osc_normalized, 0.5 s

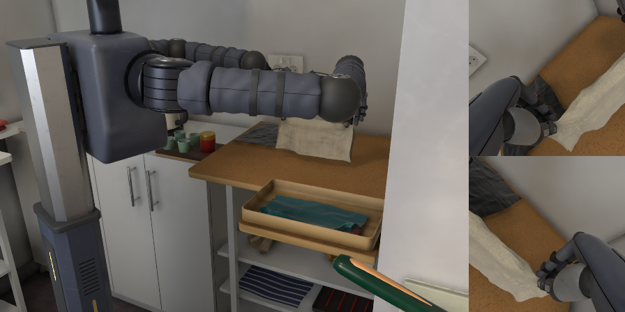R 654 -235 1012, 12 4 -99, 85 52 12, 0, tips 14 41 124, 21 52 126, 4 52 126, -13 47 121, -28 49 109. L 584 -54 1012, 13 -2 -99, -98 -14 -12, 0, tips 13 -39 125, 21 -52 126, 4 -51 125, -12 -47 122, -27 -49 110. Base. Camera -397 -991 1421, 59 72 -37, 77 -64 -3

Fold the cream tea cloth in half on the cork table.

[0.100, 0.175, -0.002, 0.002, 0.001, 0.067, 1.00, 0.000, 0.000, 0.000, 0.000, 0.000, 0.000, 0.000, 0.000, 0.000, 0.000, 0.000, 0.000, 0.000, 0.000, 0.000, 0.050, 0.155, 0.000, -0.002, 0.000, 0.072, 0.99, 0.000, 0.000, 0.000, 0.000, 0.000, 0.000, 0.000, 0.000, 0.000, 0.000, 0.000, 0.000, 0.000, 0.000, 0.000, -0.038, 0.001, -0.098]
